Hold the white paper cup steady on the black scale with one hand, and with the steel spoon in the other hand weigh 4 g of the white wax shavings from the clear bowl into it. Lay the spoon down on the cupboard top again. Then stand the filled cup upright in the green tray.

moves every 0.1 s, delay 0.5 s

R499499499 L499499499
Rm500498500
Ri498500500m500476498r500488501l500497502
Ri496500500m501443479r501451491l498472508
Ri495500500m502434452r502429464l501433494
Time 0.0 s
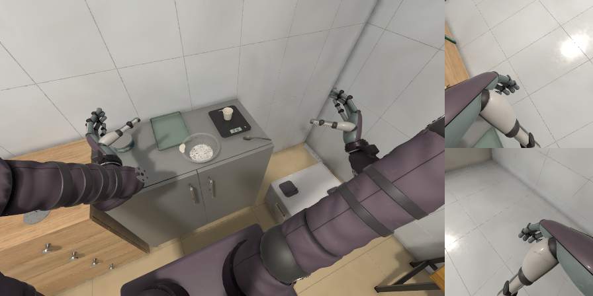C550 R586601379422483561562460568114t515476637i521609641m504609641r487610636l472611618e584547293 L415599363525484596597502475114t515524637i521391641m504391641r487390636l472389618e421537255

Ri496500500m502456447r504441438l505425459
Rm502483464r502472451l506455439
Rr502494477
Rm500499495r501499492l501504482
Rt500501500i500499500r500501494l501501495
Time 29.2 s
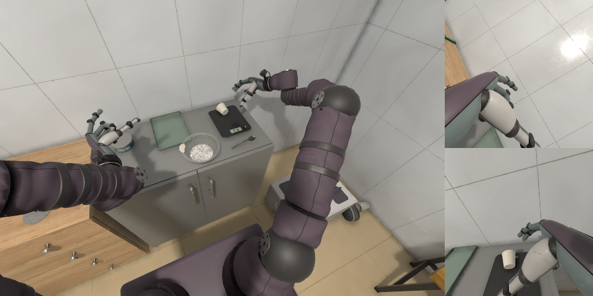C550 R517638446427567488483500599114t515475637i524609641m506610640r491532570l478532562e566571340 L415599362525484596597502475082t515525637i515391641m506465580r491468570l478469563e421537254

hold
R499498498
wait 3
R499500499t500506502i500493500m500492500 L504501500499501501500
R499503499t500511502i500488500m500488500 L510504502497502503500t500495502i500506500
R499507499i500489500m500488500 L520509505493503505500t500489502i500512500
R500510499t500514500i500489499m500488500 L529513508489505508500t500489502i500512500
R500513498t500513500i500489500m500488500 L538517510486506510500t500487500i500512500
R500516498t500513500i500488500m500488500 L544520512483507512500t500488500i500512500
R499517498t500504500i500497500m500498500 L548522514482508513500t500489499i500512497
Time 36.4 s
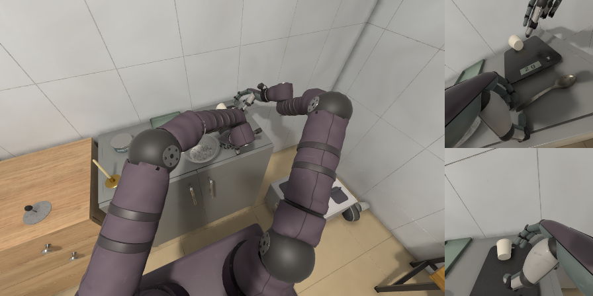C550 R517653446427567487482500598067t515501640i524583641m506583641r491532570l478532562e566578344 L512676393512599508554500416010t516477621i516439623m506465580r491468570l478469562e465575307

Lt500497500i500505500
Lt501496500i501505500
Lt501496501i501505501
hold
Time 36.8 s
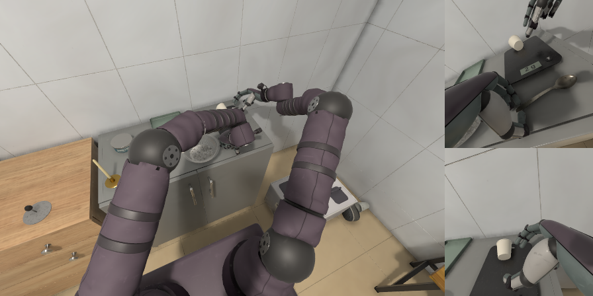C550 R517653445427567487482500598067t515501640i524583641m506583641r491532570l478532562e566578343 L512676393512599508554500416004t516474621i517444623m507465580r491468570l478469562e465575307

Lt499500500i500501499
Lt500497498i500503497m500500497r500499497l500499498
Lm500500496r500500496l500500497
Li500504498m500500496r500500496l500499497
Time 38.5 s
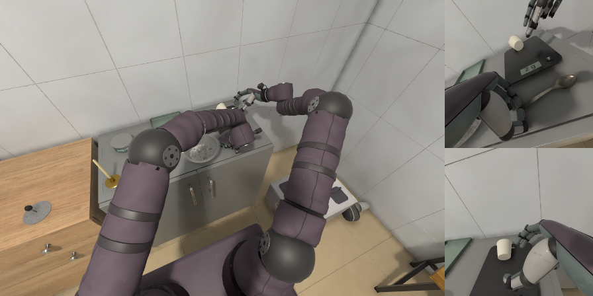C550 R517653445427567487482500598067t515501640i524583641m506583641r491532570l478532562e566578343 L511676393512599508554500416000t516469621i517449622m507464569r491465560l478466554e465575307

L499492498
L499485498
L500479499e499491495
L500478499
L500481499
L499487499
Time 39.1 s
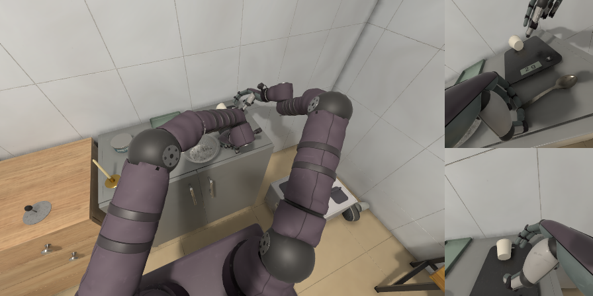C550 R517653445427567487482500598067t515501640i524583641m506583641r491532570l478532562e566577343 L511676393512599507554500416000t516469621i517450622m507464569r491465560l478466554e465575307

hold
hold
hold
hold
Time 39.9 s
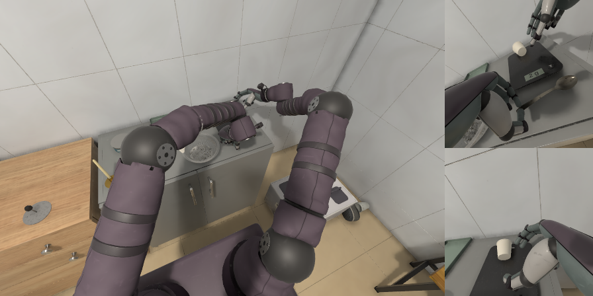C550 R517653445427567487482500598067t515501640i524583641m506583641r491532570l478532562e566577343 L511668393512599507554500416000t516469621i517450622m507464569r491465560l478466554e464571305

L475461491497502505500
L460468486497502505500
L446479481497502505500
L442486479497502505500e466473481
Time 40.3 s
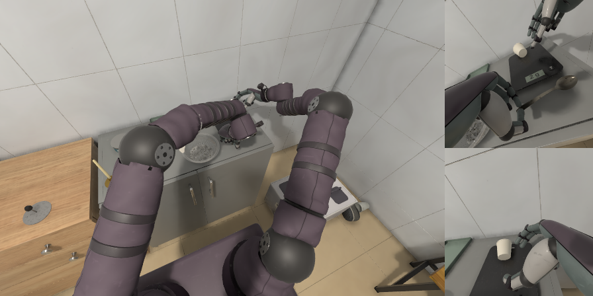C550 R517653445427567487482500598068t515500640i524584641m506584641r491532570l478532562e566577343 L511664393511599507554500416000t516470621i517450622m507464569r491465560l478466554e463570304

Re496501502 L454492483
Re488498504 L473496489498501503500
Re481495505
R499499499e476494506
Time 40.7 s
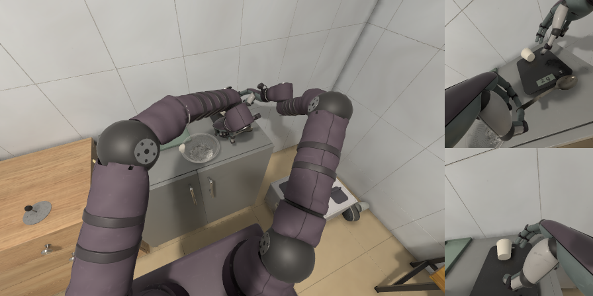C550 R517653445427567487482500598068t515500640i524584641m506584641r491532570l478532562e566577343 L501654389506600504552500415000t516470621i517450622m507464569r491465560l478466554e456562300

Re474494506
Re473495506 L499499498
Re472497506
Re472497505 L497499498
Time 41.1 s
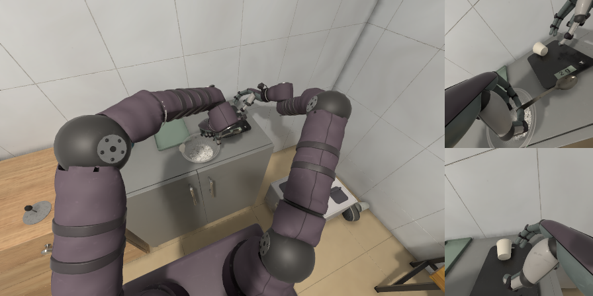C550 R517653445427567487482500598068t515500640i524584641m506584641r491532570l478532562e564577344 L490652385502600502551500414000t516470621i517450622m507464569r491465560l478466554e450557296

R499497499501502499500 L481497492499500501500
R498494498503504497500 L462495486499501503500
R496491498506508494500 L444493480498502504500
R495487497509513492500 L435492476497502505500
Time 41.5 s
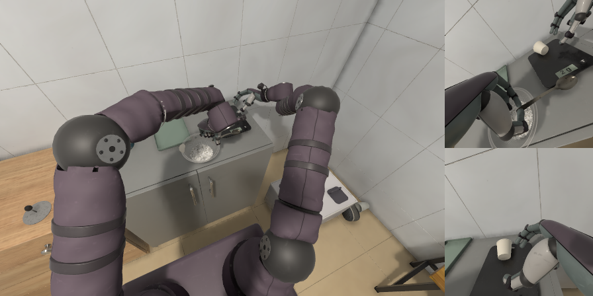C550 R517654445427567487482500598068t515500640i524584641m506584641r491532570l478532562e556574345 L489652385502600501551500414000t516470621i517450622m507464569r491465560l478466554e450557296

R493485497510516490500 L433492475497502506500
R493485496510519488500e485464474 L433493475496502506500
R491487496509520487500e473466476 L434493476497502506500
R490489496508521486500e457470479 L436493477497502505500
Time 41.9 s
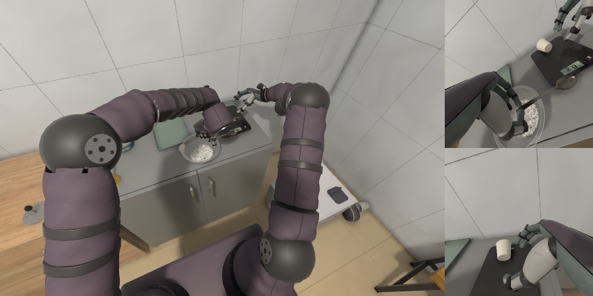C550 R517653446428569491486498599068t515500640i524584641m506584641r491532570l478532562e551571344 L481651382500600500550501413000t516470621i517450622m507464569r491465560l478466554e444554292

R488491496505521486500e441476482 L446494480497502505500
R487493497504522487500e426484484 L460495484
R485495499502523487500 L475497490
R484496502501523487500
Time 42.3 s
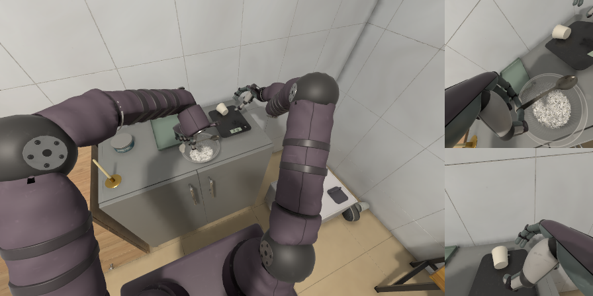C550 R515648447436576512504487599068t515500640i524584641m506584641r491532570l478532562e547560337 L460649375494600497548500412000t516470621i517450622m507464569r491465560l478466554e434549285

R481495504499523487500 L495499497
R480494506497523488500 Lt500497498i500503499
R478493507495522489500
R478493508493522489500
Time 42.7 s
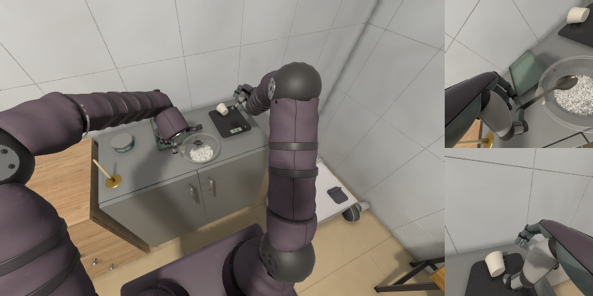C550 R513647447451582529524481595068t515500640i524584641m506584641r491532570l478532562e529554332 L446648369489599495546500411000t516470621i517450622m507464569r491465560l478466554e427546278

R478495509491521490500
R479497509489520490500
R480499509486519490500
R482500509484518491500
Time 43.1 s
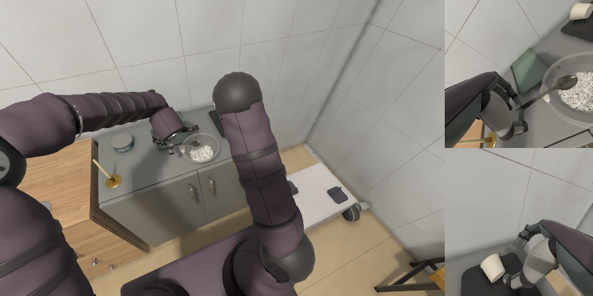C550 R509647449470588536543479588068t515500640i524584641m506584641r491532570l478532562e500560327 L445648369489599494546500411000t516469621i517450623m507464569r491465560l478466554e427545278

R484502509483517491500
R485504509481515492500
R487506508481513493500
R488506507480512494500
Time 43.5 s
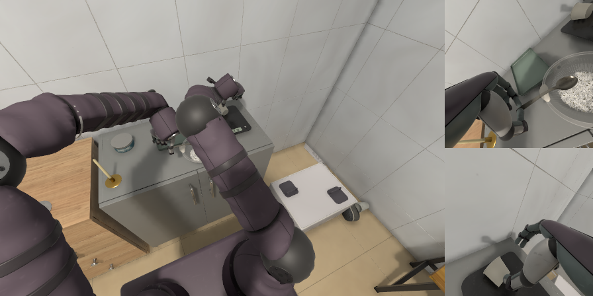C550 R504647452486594530560484579068t515500640i524584641m506584641r491532570l478532562e485571326 L445648369489599494546500411000t516469621i517450623m507464569r491465560l478466554e427545278

R491505505483510495500
R494504503486508496500 L500499499
R499502500491505498500
hold
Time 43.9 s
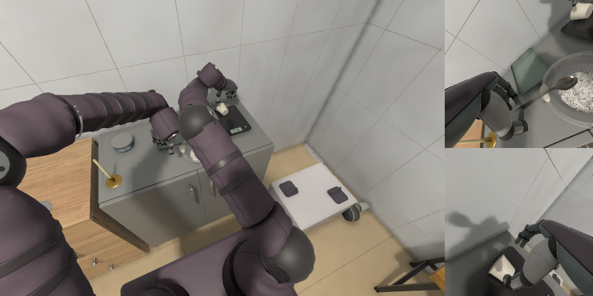C550 R499648454499599513571492570068t515500640i524584641m506584641r491532570l478532562e486582335 L445648369489599494546500411000t516469621i517450623m507464569r491465560l478466554e427545278

hold
hold
hold
hold
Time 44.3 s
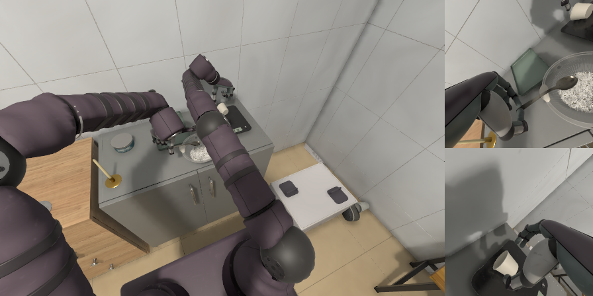C550 R497651455505600496577498564068t515500640i524584641m506584641r491532570l478532562e495600347 L445648369489599494546500411000t516469621i517450623m507464569r491465560l478466554e427545278

hold
hold
hold
hold
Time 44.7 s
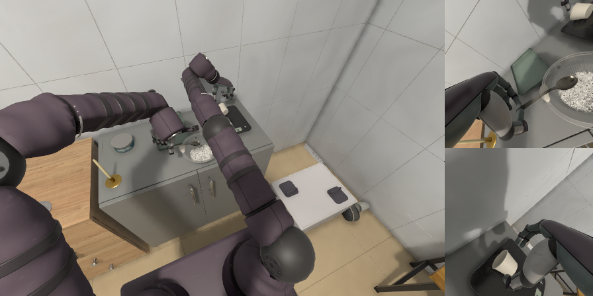C550 R497651455505600495578500563068t515500640i524584641m506584641r491532570l478532562e496602349 L445648369489599494546500411000t516469621i517450623m507464569r491465560l478466554e427545278

R500499497
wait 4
R501504498
R501510498
R502519498
R502526498e497503500
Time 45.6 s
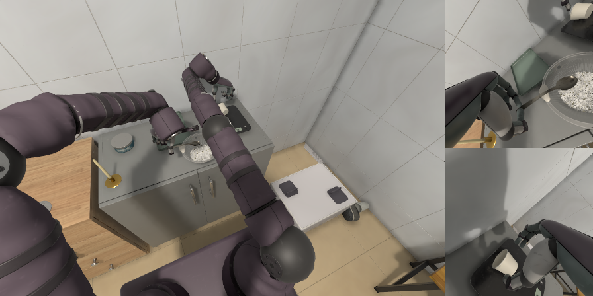C550 R497651454505600495578500563068t515500640i524584641m506584641r491532570l478532562e496602349 L445648369489599494546500411000t516469621i517450623m507464569r491465560l478466554e427545278

R501528498e499502501
R500526498t500505500i500495500m500495500e500501501
R500518498e501501501
R500512498t500505500i500495500m500495500e501502501
Ri500495500m500495500 Lt500498500i501504498
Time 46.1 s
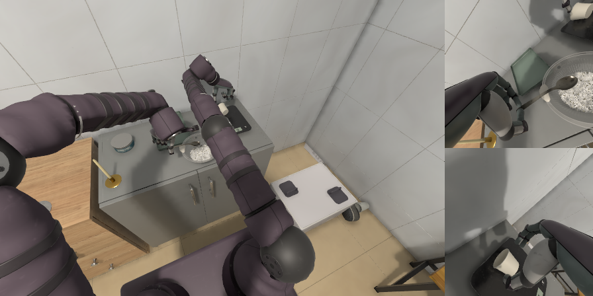C550 R498654454505600494578500563068t515500640i524584641m506584641r491532570l478532562e495602348 L445648369489599494546500411000t516469621i517450623m507464569r491465560l478466554e427545278

Rt500502500i500495500m500495500
Ri500495500m500495500
Rt500503500i500495500m500495500
Rt500503500i500495500m500495500
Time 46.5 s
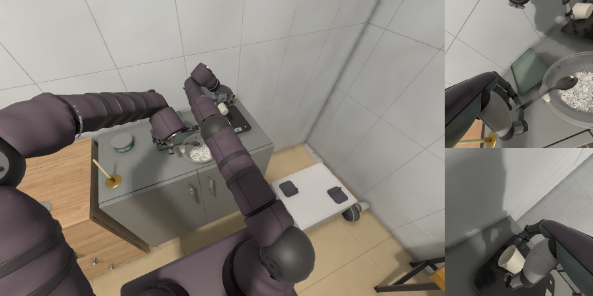C550 R498662454505600494578500563060t515504640i524579641m506579641r491532570l478532562e495601348 L445648369489599494546500411000t516469621i517450623m507464569r491465560l478466554e427545277

Rt500504500i500495500m500495500
Rt499500500i500495500m500495500
Rt500499500i499500500m500495500
Rm500495500
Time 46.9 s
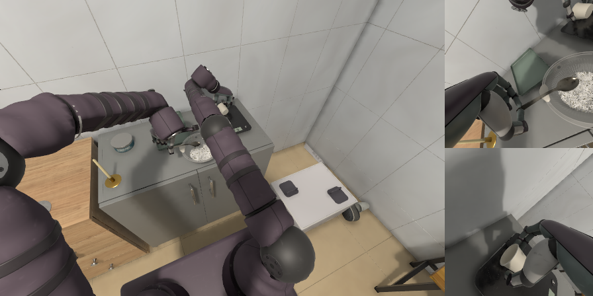C550 R498663454505600494578500563051t515507640i524573641m506573641r491532570l478532562e495601348 L445647369489599494546500411000t516470622i517450623m507464569r491465560l478466554e427545277

Rt500503500i500498500m500499500
R501498498t500505499r500500499l500500499
R501496498r500500498l500500498
R501491496t500503500m500499499
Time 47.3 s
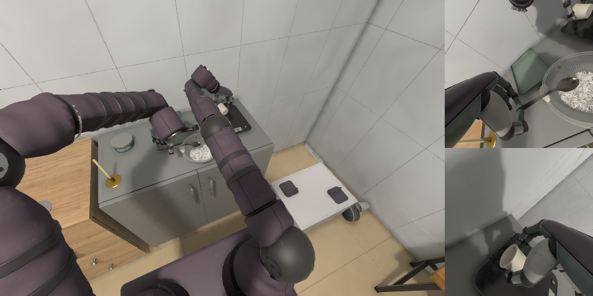C550 R498663454505600495578500563045t515508640i524569641m506567641r491532570l478532562e495601348 L445647369489599494546500411000t516470622i517450623m507464569r491465560l478466554e427545277

R501485495i499498499r500501498
R502483494
R502485495
R502490496
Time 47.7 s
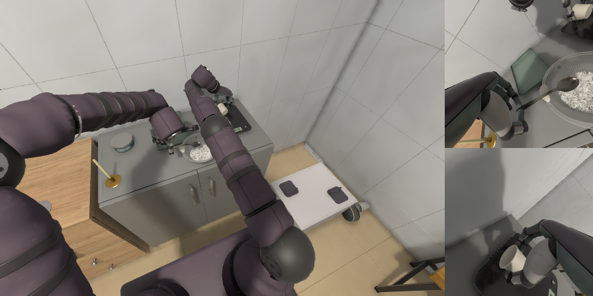C550 R498663454505600495578500563044t515509640i524569641m506567641r491532569l478532562e495601348 L445647369489599494546500411000t516470622i517450623m507464569r491465560l478466554e427545277

hold
hold
hold
hold
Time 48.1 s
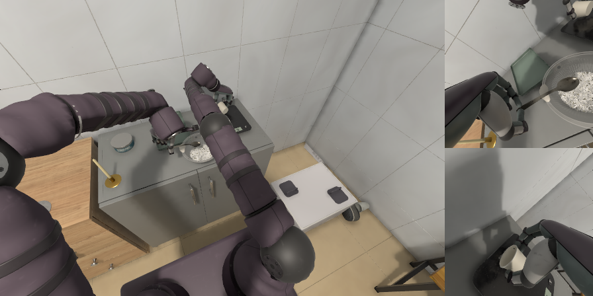C550 R498659453505600495578500563043t515509640i523568641m506566640r491533567l478532561e495596346 L445647369489599494546500411000t516470622i517450623m507464569r491465560l478466554e427545277

R500498498502500501500
R501496496506498502500t499502500l500500499
R502493493511496504500
R504491489515493506500
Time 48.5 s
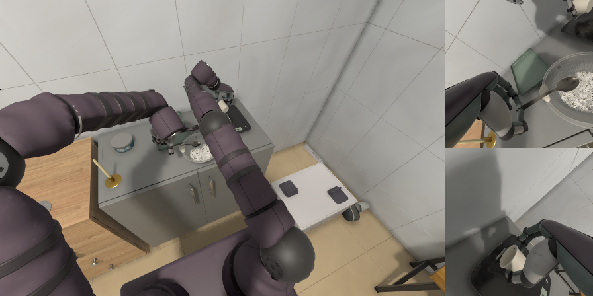C550 R499657453505600495578500563043t515509640i523568641m506566640r491533567l478532561e495595346 L445647369489599494546500411000t516470622i517450623m507464569r491465560l478466554e427545277

R505490487517491508500
R507490487517489510500
R508491487516487512500
R509493488514486514500
R509495489513485515500
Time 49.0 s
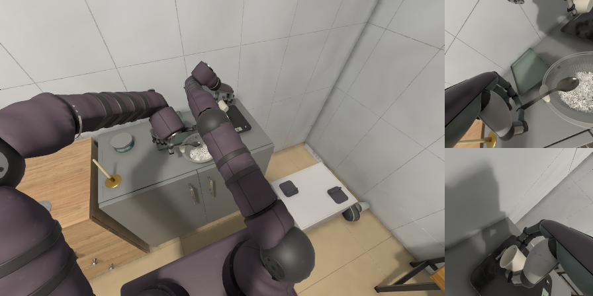C550 R498656453502600501576498565043t514509640i523568641m506566640r491533567l478532560e491586340 L445647369489599494546500411000t516470622i517450623m507464569r491465560l478466554e427545277

R509497490511485516500
R510499491510484517500
R510499491508484517500
R510500492507483518500
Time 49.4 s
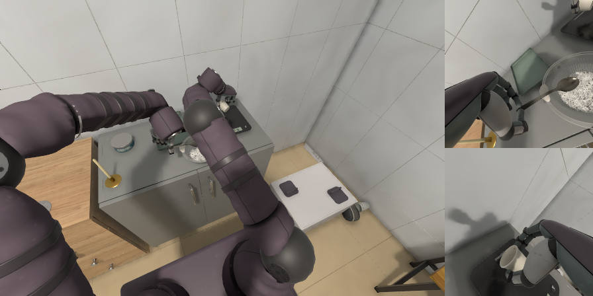C550 R500654450490598518568494573043t514509640i523568641m506566640r491533567l478532560e489572330 L445647369489599494546500411000t516470622i517450623m507464569r491465560l478466554e427545278

R509500493507483519500
R509500494506482519500
R509498495506482520500e601493515
R509496496505482519500e599503513
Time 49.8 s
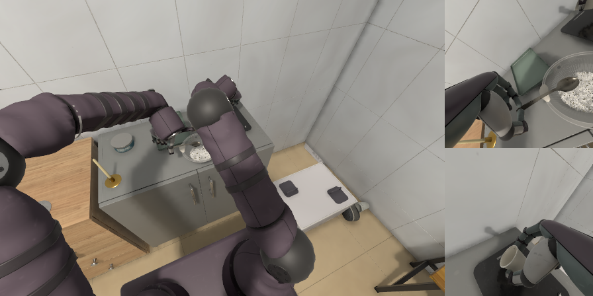C550 R502653448470592525556496582043t514509640i523568641m506566640r491533567l478532560e499562329 L445647369489599494546500411000t516470622i517450623m507464569r491465560l478466554e427545278

R508495496505482520500e590512511
R506496496504482520500t501502500 Lt501497498
R506498496503482520500
R506501497502482520500
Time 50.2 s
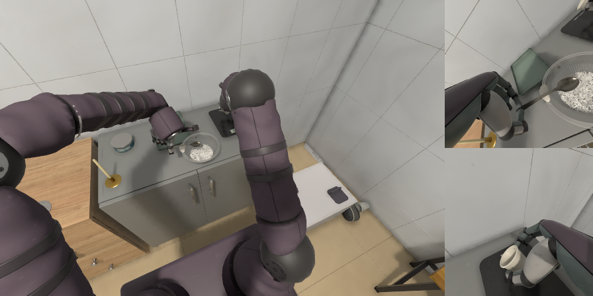C550 R503655446449583523541500591043t514509640i523568641m506566640r491533567l478532560e525556334 L445647369489599494546500411000t516470622i517450623m507464569r491465560l478466554e427545278

R506503498502481519500
R505506500501481519500
R504509500500480518500
R503512501499481517500
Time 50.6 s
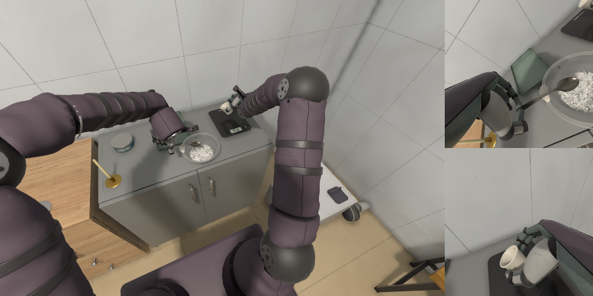C550 R504654445430570515523502597043t515509640i523568641m506566640r491533567l478532560e550561337 L445648369489599494546500411000t517470621i517450623m507464569r491465560l478466554e427545278

R503514500499483515500
R502516500500488512500
R502517499500492508500
R501515499
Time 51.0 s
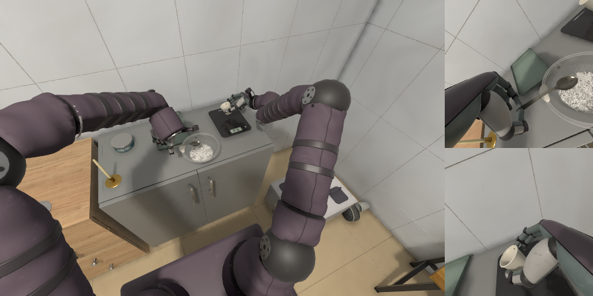C550 R505654444416554501503503600043t515509640i523568641m506566640r491533567l478532560e561572343 L445648369489599494546500411000t517469621i517450623m507464569r491465560l478466554e427545278

R500511499
R500507499
hold
hold
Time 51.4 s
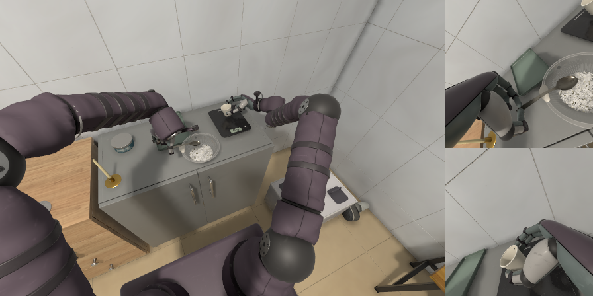C550 R505657443410541486486503599043t515509640i523568641m506566640r491533567l478532560e563586349 L445648369489599494546500411000t517469621i517450623m507464569r491465560l478466554e427545278

hold
hold
hold
R499499499
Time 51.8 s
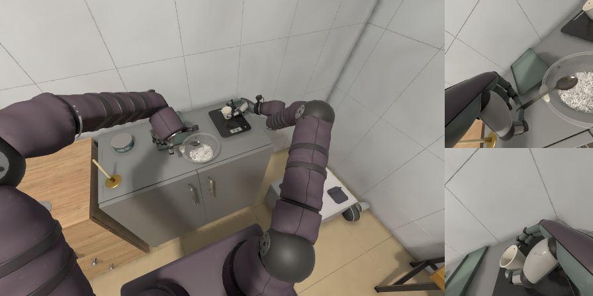C550 R505661443409538483483502599043t515509640i523568641m506566640r491533567l478532560e564589350 L445648369489599494546500411000t517469621i517450623m507464569r491465560l478466554e426545277

R499499500
hold
hold
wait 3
R500500499
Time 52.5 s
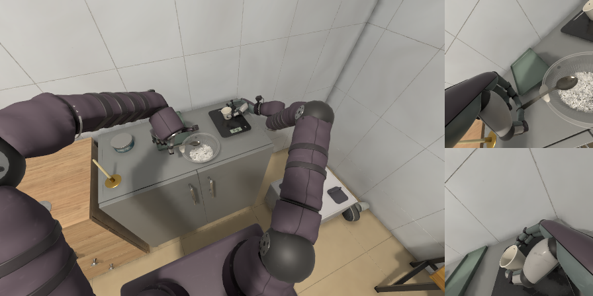C550 R505661444409538484483502599043t515509640i523568641m506566640r491533567l478532560e563589350 L445648369489599494546500411000t517469621i517450623m507464569r491465560l478466554e427545278

Ri500499500
Rt500501500i500499500
Rt500499500i500501500m500501500
Rt500496500i500504500m500504500
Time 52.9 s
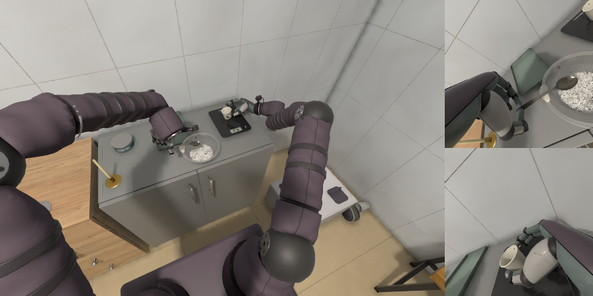C550 R505661444409538484483502599043t515509640i523568641m506566640r491533567l478532560e563589350 L445648369489599494546500411000t517469621i517450623m507464569r491465560l478466554e427545278

R499499498t500494500i500506500m500506500
Rt500491500i500513500m500514500r500500501l500500501
Rt500496500m500512500r500499502l500500502
hold
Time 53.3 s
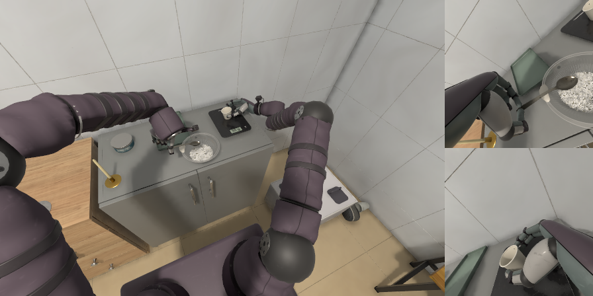C550 R505662444409538484483502599043t515509640i523568641m506566640r491533567l478532560e563590350 L445648369489599494546500411000t517469621i517450623m507464569r491465560l478466554e426545278

Rr500499502l500500502
hold
Rr500500501
hold
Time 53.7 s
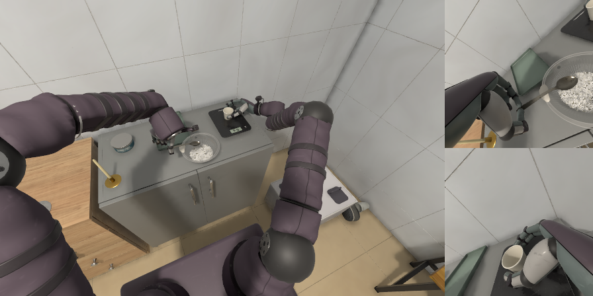C550 R505662444409538484483502599061t515502640i523578641m506577640r491533568l478532560e563590350 L445648369489599494546500411000t517469621i517450623m507464569r491465560l478466554e427545278

hold
hold
hold
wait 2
R500499499500500498500
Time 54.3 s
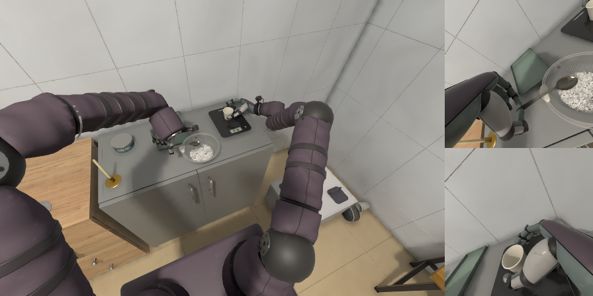C550 R505662444409538484483502599065t515502640i523582641m506582640r491532570l478532562e563590350 L445648369489599494546500411000t517469621i517450623m507464569r491465560l478466554e427545278

R500499499501500496500
R500498499502500491500
R500498498504500485500
R500498498505500480500
R500497498505499478500
R500498498504499480500
R500497499504499484500
hold
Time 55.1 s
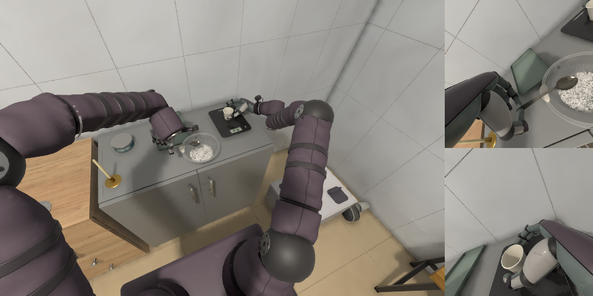C550 R505662444412545484483502599065t515502640i523582641m506582640r491532570l478532562e562587350 L445648369489599494546500411000t517469621i517450623m507464569r491465560l478466554e426545278

hold
hold
R500499498500500499500
hold
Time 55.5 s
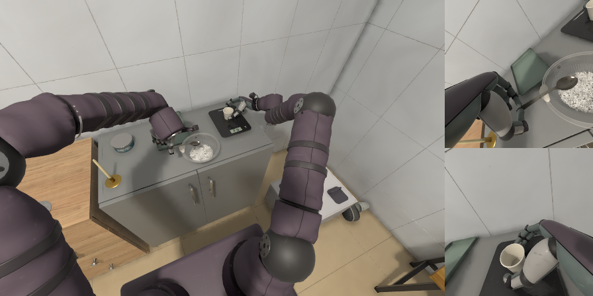C550 R506663444424563486483501599065t515502640i523582641m506582640r491532570l478532562e559580347 L445648369489599494546500411000t517469621i517450623m507464569r491465560l478466554e427545278

hold
R499499499t500505500i500495500m500495500 L508497502498500504500
R499499500 L516496505496500507500
Ri500495500m500495500 L522496508494500513500
Rt500502500i500495500m500495500 L520498508492500517500
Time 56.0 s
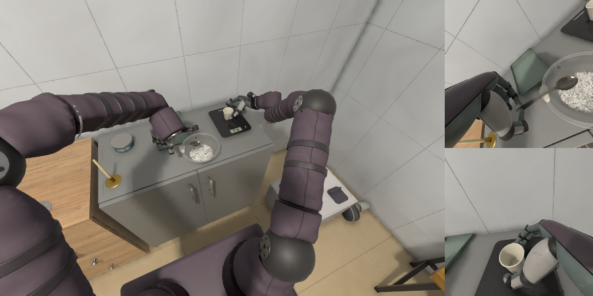C550 R506663444427567487483500598065t515502640i523582641m506582640r491532570l478532562e558578347 L445648369489599494546500411000t517469621i517450623m507464569r491465560l478466554e427545278

R499498500t500502500i500495500m500495500 L510503504490500520500e537515528
Rt500502500i500495500m500495500 L500509500490499521500
Rt500503500i500495500m500495500 L494514497491499519500
Rt500503500i500495500m500495500 L492518496492500516500
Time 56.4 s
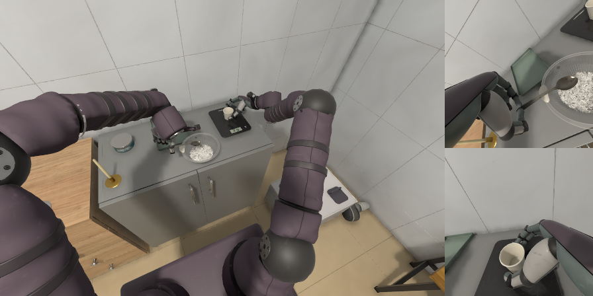C550 R506663444427567487483500598057t515506640i523578641m506577640r491532570l478532562e558578347 L447647370485599492546500411000t517469621i517450623m507464569r491465560l478466554e430547281

Rt500504500i500495500m500495500 L494519497495500511500
Rt500499500i500499500m500495500 L497519498
Rt500501500i500499500m500499500 L502516501501500500500
Rt500502499r500500499l500500499 L506513503503500495500
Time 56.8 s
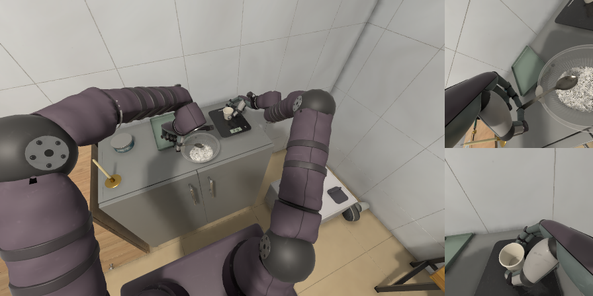C550 R506663444427567487483500598048t515509640i523572641m506571640r491532570l478532562e558578347 L449648371466592482547500412000t517469621i517450623m507464569r491465560l478466554e440551289

Rt500505499i500498499m500500499r500501498l500500498 L511512505505500491500
Rr500501497 L514512506505500489500
Rt500503500 L516510507505500490500
R500500499i500498500 L517508507505500491500
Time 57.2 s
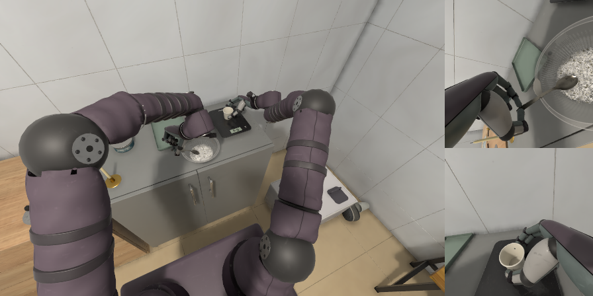C550 R506663444427567487483500598044t515509640i524568641m506566641r491532570l478532562e558578347 L447654370456586476547500412000t517469621i517450623m507464569r491465560l478466554e444555293

Rl500500499 L515505507504500493500
R500501498 L513503506504500493500
L508502503505500490500
L505501501507500486500
